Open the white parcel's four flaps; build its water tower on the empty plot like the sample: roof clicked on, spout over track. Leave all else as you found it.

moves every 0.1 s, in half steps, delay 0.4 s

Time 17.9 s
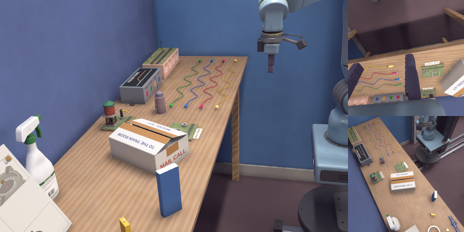C526 R570612545500600501474501404072e646552574

hold
B501500504
B505500514
B510500528
B515500542
B520499554
B523498563
B525497568
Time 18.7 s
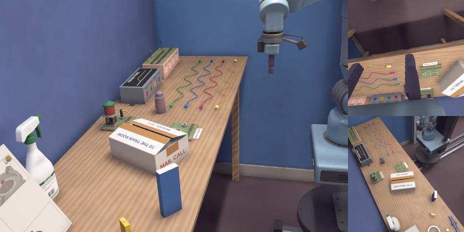C526 R569612542500600501478501403072e644552574

B526495573
B526494574
B525493571
B523492566
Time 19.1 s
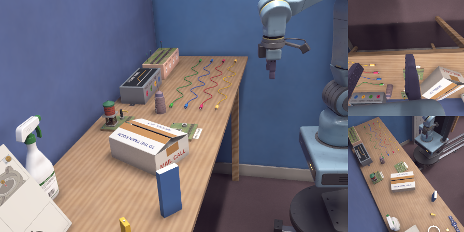C526 R567612529500600501493501400072e638552573

B519492557
B512494548
B504498536
B500500521
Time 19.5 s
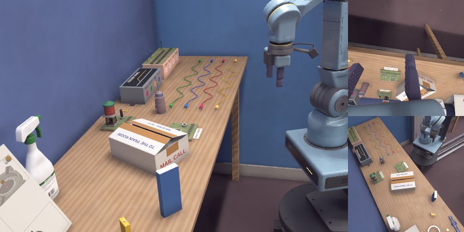C526 R569612512500600501517501402072e626552571

B499500508
hold
hold
B500500500
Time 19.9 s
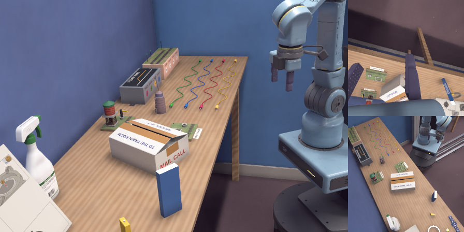C526 R574612505499600501528501404072e623552569

hold
Re500494500
R500502500e499486499
R500502500e499482499
Re497480497
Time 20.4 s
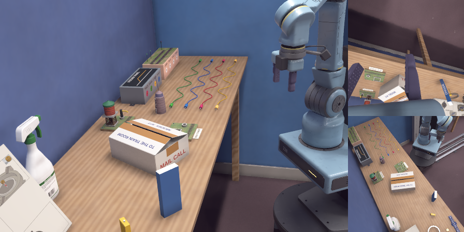C526 R574612505499600500529501404072e624552569

Re496476498
Re494472497
Re494468497
Re493466495
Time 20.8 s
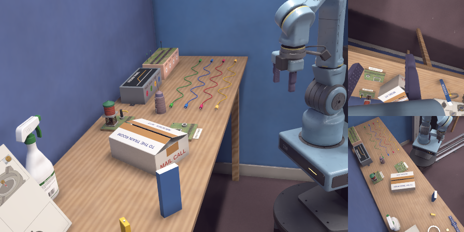C526 R574613505499600500529500404072e623550569

R500502500e492464494
Re490462492
Re488460492
Re488460492
